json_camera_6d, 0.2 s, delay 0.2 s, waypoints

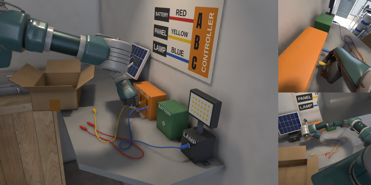R -16 61 1047, 27 77 59, 37 48 -79, 0, tips 17 35 106, 19 56 108, 7 45 63, -10 43 55, -22 42 50. Base. Camera 1410, 3 -92 -38
{"arm": {"position": [-0.016, 0.061, 1.047], "rotation": [0.888, -0.431, 0.158, 0.374, 0.478, -0.795], "gripper": 0.000, "thumb": [0.017, 0.035, 0.106], "index": [0.019, 0.056, 0.108], "middle": [0.007, 0.045, 0.063], "ring": [-0.010, 0.043, 0.055], "little": [-0.022, 0.042, 0.050]}, "base": [0.000, 0.000, 0.000]}

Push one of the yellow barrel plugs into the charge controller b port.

{"arm": {"position": [-0.004, 0.059, 1.051], "rotation": [0.885, -0.439, 0.157, 0.375, 0.470, -0.799], "gripper": 0.000, "thumb": [0.022, 0.056, 0.093], "index": [0.024, 0.036, 0.093], "middle": [0.007, 0.045, 0.063], "ring": [-0.010, 0.044, 0.055], "little": [-0.021, 0.042, 0.051]}, "base": [0.000, 0.000, 0.000]}
